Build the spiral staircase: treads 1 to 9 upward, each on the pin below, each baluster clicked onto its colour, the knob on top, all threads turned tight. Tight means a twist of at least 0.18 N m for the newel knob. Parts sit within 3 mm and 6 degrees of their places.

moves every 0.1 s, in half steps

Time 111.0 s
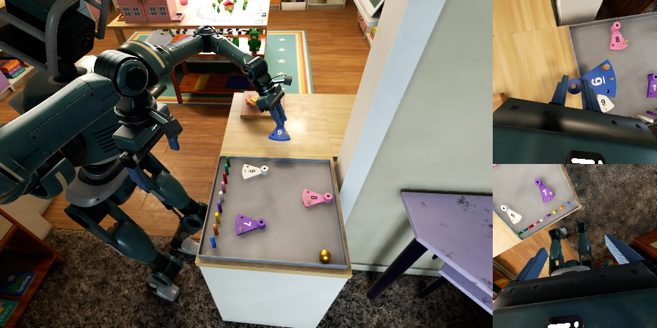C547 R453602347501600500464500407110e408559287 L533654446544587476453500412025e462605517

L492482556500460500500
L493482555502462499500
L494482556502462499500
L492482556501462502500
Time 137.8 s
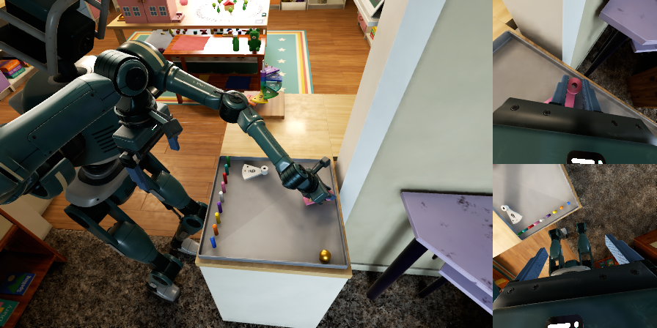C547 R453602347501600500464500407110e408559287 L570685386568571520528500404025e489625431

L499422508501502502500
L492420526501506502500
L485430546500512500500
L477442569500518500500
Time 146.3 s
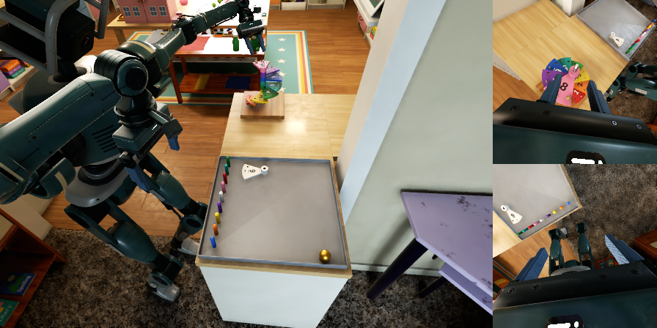C547 R453602347501600500464500407110e408559287 L514631541532571437411500454049e439600528

R500476500e500474500 L500476500e500478500
R500460500e498460501 L500458500e500462500
R500450500e500456503 L500448500e502456499
R500450500e500456503 L500450500e502458499
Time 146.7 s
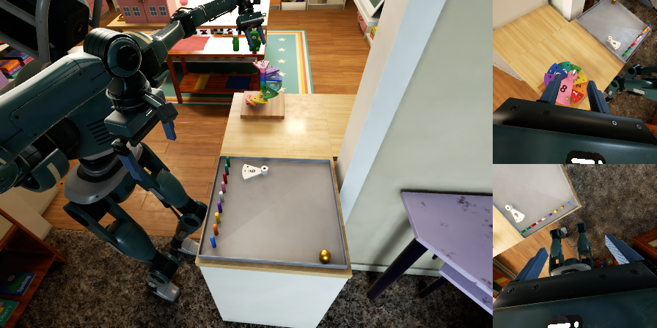C547 R453592347501600500464500407110e408552287 L514622541533571437411500454049e440594528

R500458500e500460500 L500458500e500460500
R500460500e500460500 L500460500e500460500
R500460500e500460500 L500462500e500460500
R500466500e502462499 L500466500e500462500
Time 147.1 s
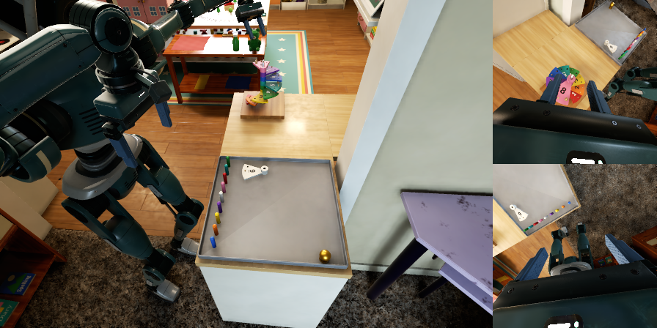C547 R453584347501600500464500407110e408543288 L514613541532571437411500454049e440585528

R500480500e502470496 L500480500e498468501
hold
hold
hold
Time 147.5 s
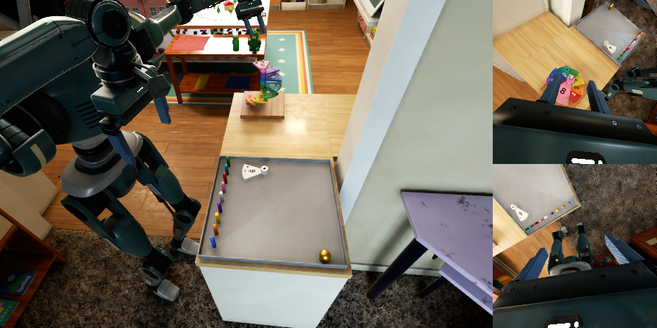C547 R453582347501600500464500407110e408539287 L514612541532571437411500454049e439581528

hold
hold
B500499505
B500497518
B501495536
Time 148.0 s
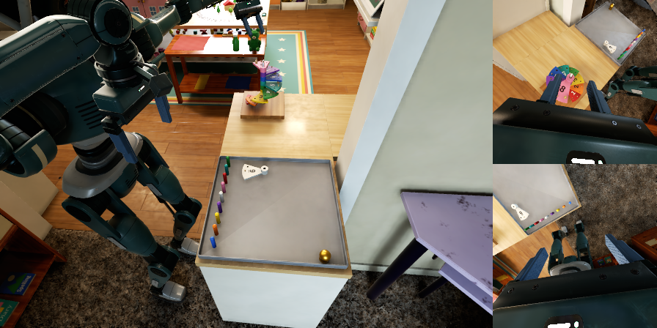C547 R454582347501600500465500406110e410539287 L513612542533571438412500453049e437581528

B501494551
B502493560
B502493560
R500500500 B501493553
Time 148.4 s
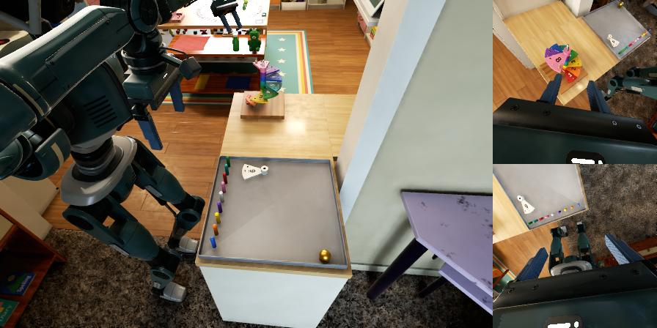C547 R462582357501600500482500402110e429539290 L486612560544571444421500438049e415581532

B500495538
B500497519
hold
hold
